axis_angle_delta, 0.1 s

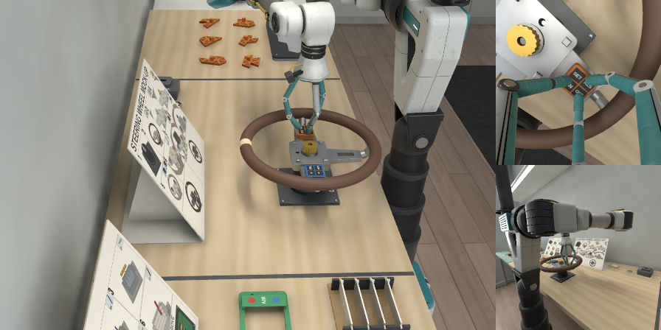R 288 -12 129, 1 1 -100, 19 -98 -1, 22, tips 0 -17 198, 15 9 198, -15 9 198. Base. Camera 568 1324 957, -8 -81 -58, -100 8 2

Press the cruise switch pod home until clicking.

position: 0.0 -0.1 -1.6; rotation: -0.79 0.60 -0.14 0.4; gripper: 0.3; thumb: 0.0 0.9 -0.2; index: -1.3 -0.8 -0.4; middle: 1.3 -0.8 -0.4
base: 0.0 0.0 0.0
